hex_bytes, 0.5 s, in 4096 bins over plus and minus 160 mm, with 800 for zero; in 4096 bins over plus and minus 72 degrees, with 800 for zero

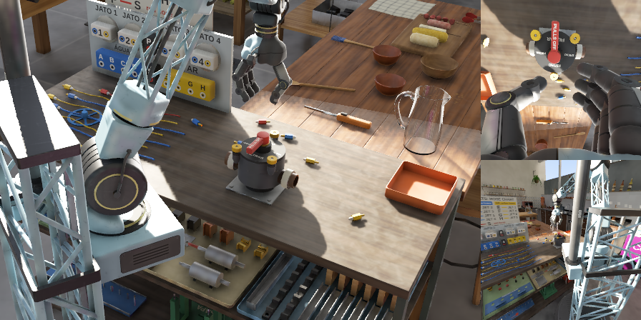R 94 899 1667, 0 100 -1, -88 0 47, 49, tips 0 -37 176, 30 35 178, 0 35 178, -30 35 178. Base. Camera 2010, 2 56 83, 100 -4 0

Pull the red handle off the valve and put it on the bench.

8DD71EA728047F5824ACB800800800800800800800800800800800800800800800
